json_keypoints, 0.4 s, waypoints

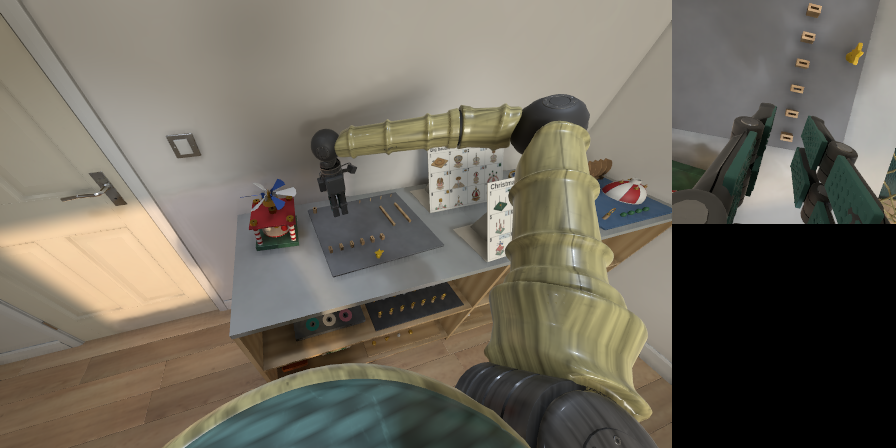R 702 -256 1002, -2 -17 -99, -99 12 0, 26. Base. Head -21 42. Camera 128 -30 1489, 69 -26 -68, -35 -94 0
{"arm": {"points": [703.6, -235.8, 1120.7, 724.4, -258.5, 1002.4, 678.7, -252.9, 1002.3]}, "base": [0.0, 0.0, 0.000], "head": [-0.359, 0.741]}

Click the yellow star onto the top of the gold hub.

{"arm": {"points": [617.4, -357.0, 1063.8, 638.3, -363.9, 943.6, 592.4, -359.6, 944.2]}}
